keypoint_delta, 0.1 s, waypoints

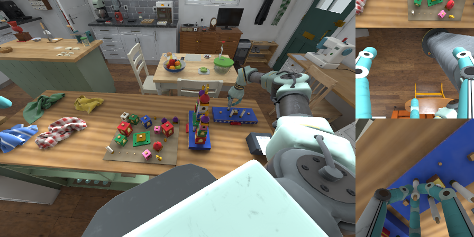R 377 575 624, 3 100 8, 29 7 -96, 9, tips 0 -11 146, 12 6 146, -11 7 146. L -384 138 120, 0 100 0, 90 0 44, 142, tips 0 82 147, 71 -41 147, -71 -41 147. Base. Head -26 49. Camera 671, 0 76 65, 100 0 0

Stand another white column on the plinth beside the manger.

R499500499504500493499498510t500508496i490494494m510494494 L500500500500500500500500500 B500500500 E505499
